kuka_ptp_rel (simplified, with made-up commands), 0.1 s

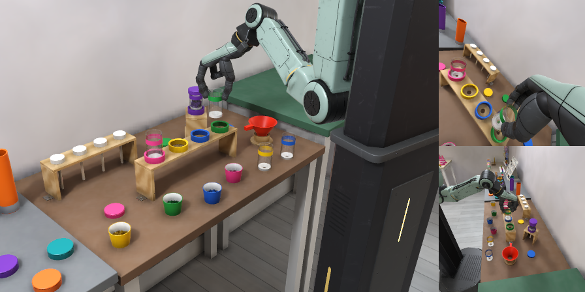R joints 7 -8 125 23 -87 -34, 472 45 240, -1 1 -100, 85 53 0, 39, tips 19 25 149, 31 83 150, 8 84 150, -13 52 68. Torso joints 825. Camera -603 738 733, 74 -49 -47, -54 -84 2

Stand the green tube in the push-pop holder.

PTP_REL {A1 0.72, A2 0.03, A3 -1.57, A4 -0.11, A5 1.34, A6 -1.13}
GRIP(24.5)
